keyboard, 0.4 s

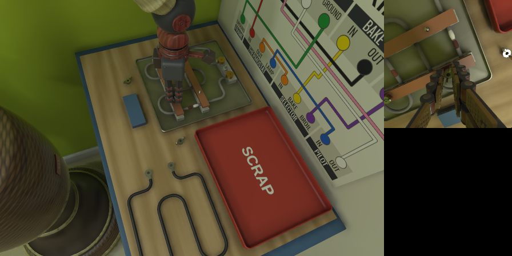R -13 573 390, 1 100 0, -2 0 -100, 13. Camera 651, 6 89 44, 100 -7 0

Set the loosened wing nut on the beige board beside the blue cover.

> a7 r18 s10 e11 x4
